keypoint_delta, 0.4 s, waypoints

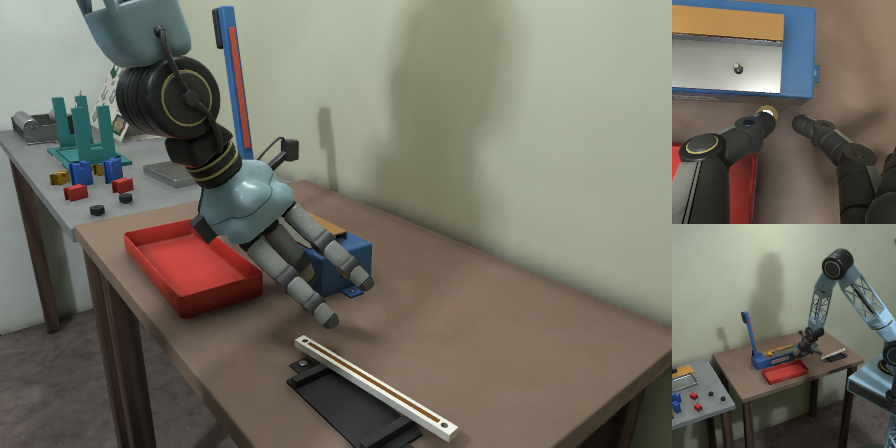R -56 313 633, 42 86 29, 61 -3 -79, 17, tips 0 -21 176, 30 125 157, 0 19 178, -30 124 157. Camera 355, 0 36 93, 100 -1 0

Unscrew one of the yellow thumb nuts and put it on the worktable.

R558499441497501503502501496t500500500i500500501m500500500r500500500
